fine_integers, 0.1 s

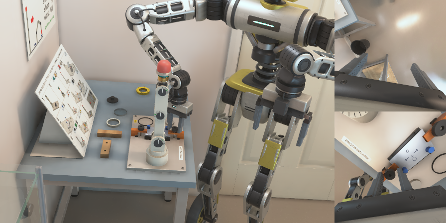R 289 -209 59, 0 0 -100, 2 -100 0, 35. L 528 235 353, 0 0 -100, 0 100 0, 110. Base. Camera 1469 452 936, -74 -44 -51, -55 83 8
28855,-20880,5906,31406,286,-15,3531,52822,23491,35307,2,31416,0,11000,0,0,0

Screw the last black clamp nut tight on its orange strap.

28865,-20889,5910,31408,331,1,3531,52804,23483,35315,2,31416,-1,11000,0,3,4
